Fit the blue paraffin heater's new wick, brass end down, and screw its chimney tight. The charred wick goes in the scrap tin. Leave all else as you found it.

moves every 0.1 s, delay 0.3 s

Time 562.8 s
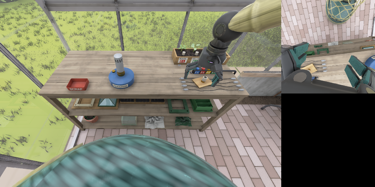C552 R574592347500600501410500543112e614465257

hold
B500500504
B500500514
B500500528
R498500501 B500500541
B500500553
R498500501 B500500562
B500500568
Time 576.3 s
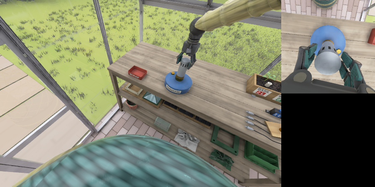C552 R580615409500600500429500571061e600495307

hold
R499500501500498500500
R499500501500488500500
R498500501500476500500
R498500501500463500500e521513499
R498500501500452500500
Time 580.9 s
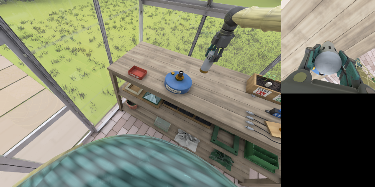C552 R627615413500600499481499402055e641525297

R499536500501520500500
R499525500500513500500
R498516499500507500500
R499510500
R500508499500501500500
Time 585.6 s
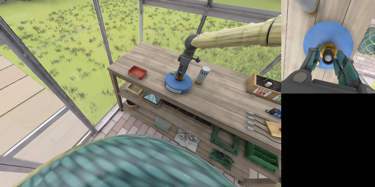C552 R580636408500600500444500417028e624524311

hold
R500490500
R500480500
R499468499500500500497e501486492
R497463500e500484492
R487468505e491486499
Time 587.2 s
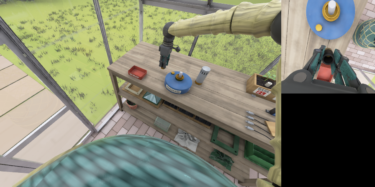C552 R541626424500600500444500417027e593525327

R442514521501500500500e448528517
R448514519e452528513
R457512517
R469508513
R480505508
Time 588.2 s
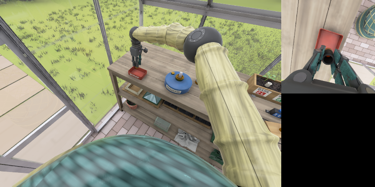C552 R497638440500600499445500417027e554547340

hold
hold
R500500500
R500501500
R501509501
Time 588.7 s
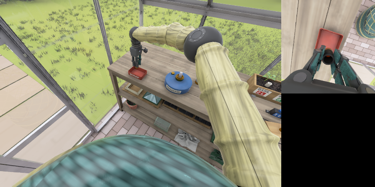C552 R497638440500600500445500417027e555547340

R503518501
R503529502
R503534502e500523503
R501530500e500521503
R501521500
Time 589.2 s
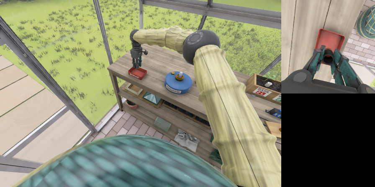C552 R499648441500600500445500417027e554551341

R500514500
R499510500
R500505500
R501501500
hold
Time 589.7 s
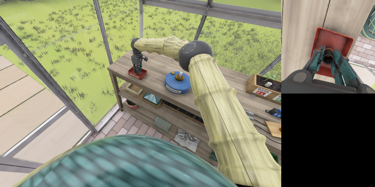C552 R499657441500600500445500417027e553559342

R500500500
R500500500500500500516
hold
hold
hold
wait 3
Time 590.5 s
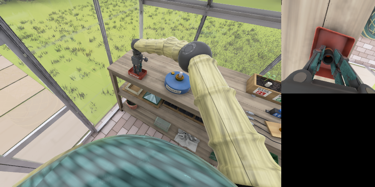C552 R499657441500600500445500417027e554559342

hold
R500498500
R500490500
R500481500
R501469499
R504463496
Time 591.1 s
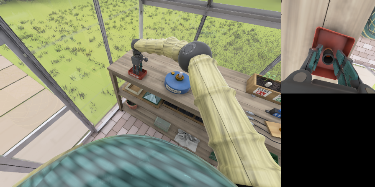C552 R499657441500600500445500417044e554558342

R516466490e525469494
R530475482e539468492
R544483476e550466488
R550487470499500500503e555466484
R553488468e554467481
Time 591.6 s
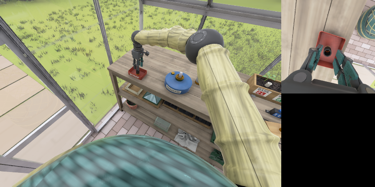C552 R504641438500600500445501417044e564543339

R555489467499500500504e554470478
R557489467e554473475
R557489467e551475473
R555489468e548478471
R555489468e547480469
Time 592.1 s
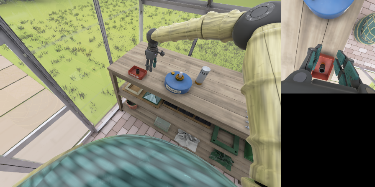C552 R534633420500600501445501417048e593525327

R555489468499500500503e545482468
R555489468e544484466
R550493470e539489468
R547498473e535493470
R548503473e534496470
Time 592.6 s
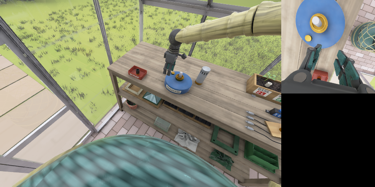C552 R561627404500600501445500417051e618514310

R552505471e536497467
R554506468e537499465
R554506468500500500503e536501463
R555507468e534502462
R554507468e532504462
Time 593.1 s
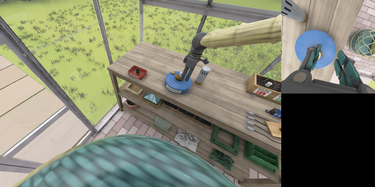C552 R588627388500600500445500417051e638511292

R554507468e531505461
R554507468e529507460
R554507469e527508460
R554507469499500499503e526509459
R554506469e524510459
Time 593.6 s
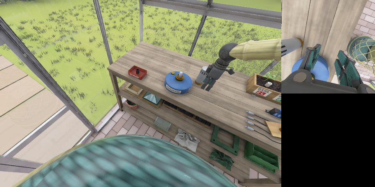C552 R618631369500600501445500416054e656514269

R553507469e522511459
R554507468500500500500e520512459
R554507468e518513459
R554506469e516514460
R554507469e514515461
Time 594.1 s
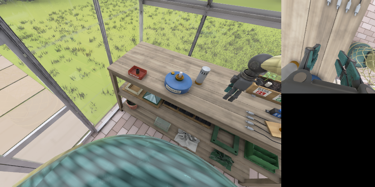C552 R648636351500600500445500416057e669520246

R554506469500500499503e512515463
R553506469e511517464
R554506469e509516467
R554507469e507515470
R554506470e506516472
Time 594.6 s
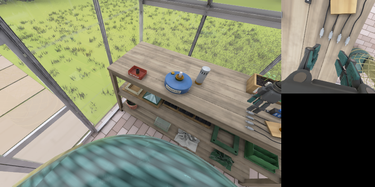C552 R677639333500600501445500416060e677529223

R553506470e506518475
R549506472e504515478
R542505475e503512484
R531503482e502509489
R519501490
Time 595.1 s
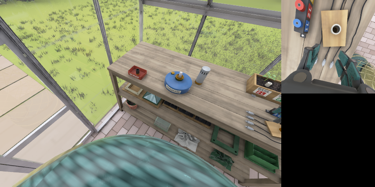C552 R707643316500600500445500417060e680538208

R508500496
hold
hold
hold
hold
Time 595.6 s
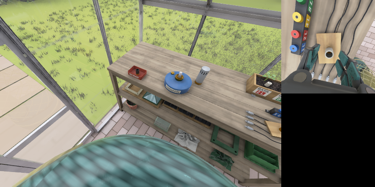C552 R719645309500600500445500417060e679541205

hold
hold
R500500500
hold
hold
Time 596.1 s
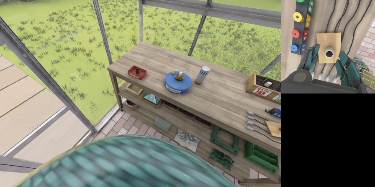C552 R719645309500600500445500416060e680540204

R499500500
hold
R499499500
hold
hold
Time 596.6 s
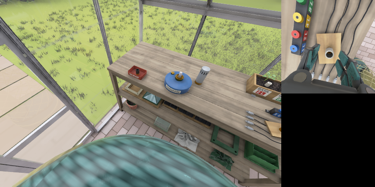C552 R719645309500600500445500417060e680540205

R497505500500500500494
R496511499500500500487
R495517499
R495520500
R496518499
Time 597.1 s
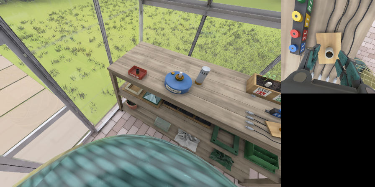C552 R718649308500600500445500417047e680541205

R498513499
R499506500
hold
hold
R499499500500500500479
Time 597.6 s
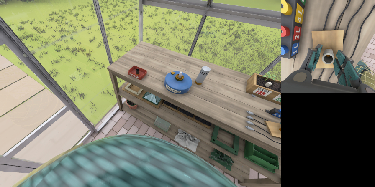C552 R717656308500600500445500416047e681543208

hold
hold
hold
hold
R500499500500500500497
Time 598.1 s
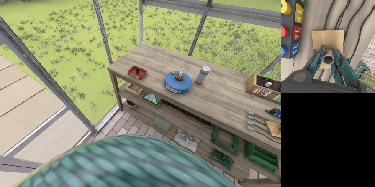C552 R717656308500600500445500416028e681543208

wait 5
R498498500
hold
hold
hold
R499490500e500501495
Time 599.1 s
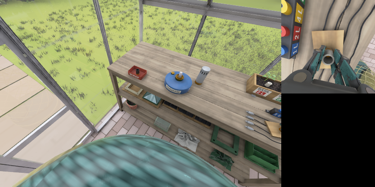C552 R717656308500600500445500416028e681542207

R498479501
R492469504
R484464510
R475470517e497486505
R466480524e497487514
R457487530e496485524
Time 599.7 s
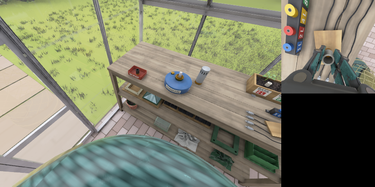C552 R715646310500600500445500417028e679539205

R450490535e495483530
R447492536e494483534
R447492537e492483537
R447492537e490484538
R449492536e489485540
